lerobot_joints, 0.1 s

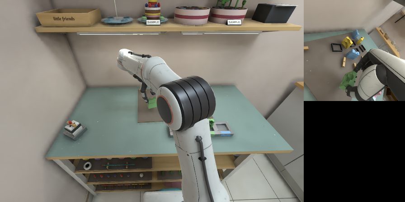R joints -25 25 79 -67 106 65, 627 131 111, -14 0 -99, 33 -94 -4, 29, tips 22 32 176, 21 101 178, 9 62 91, -14 59 81, -31 59 73. Torso joints 326. Base. Camera 26 155 621, 75 -3 -66, -3 -100 0
{"j1.pos": -25.0, "j2.pos": 24.8, "j3.pos": 79.3, "j4.pos": -67.2, "j5.pos": 105.8, "j6.pos": 64.5, "grip.pos": 21, "thumb_x.pos": 21.8, "thumb_y.pos": 31.6, "thumb_z.pos": 176.4, "index_x.pos": 21.0, "index_y.pos": 101.2, "index_z.pos": 178.0, "middle_x.pos": 9.1, "middle_y.pos": 62.4, "middle_z.pos": 90.9, "ring_x.pos": -14.1, "ring_y.pos": 58.8, "ring_z.pos": 80.9, "little_x.pos": -30.7, "little_y.pos": 58.8, "little_z.pos": 73.2, "t1.pos": 326.3, "forward.pos": 0.0, "left.pos": 0.0, "turn_left.pos": 0.0}

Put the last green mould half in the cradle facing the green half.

{"j1.pos": -22.0, "j2.pos": 17.3, "j3.pos": 85.2, "j4.pos": -68.2, "j5.pos": 108.1, "j6.pos": 62.6, "grip.pos": 11, "thumb_x.pos": 22.7, "thumb_y.pos": 49.2, "thumb_z.pos": 172.6, "index_x.pos": 23.9, "index_y.pos": 83.4, "index_z.pos": 173.8, "middle_x.pos": 9.1, "middle_y.pos": 63.4, "middle_z.pos": 89.8, "ring_x.pos": -14.8, "ring_y.pos": 60.8, "ring_z.pos": 79.6, "little_x.pos": -30.2, "little_y.pos": 58.7, "little_z.pos": 73.0, "t1.pos": 326.4, "forward.pos": -0.2, "left.pos": 0.1, "turn_left.pos": 0.0}
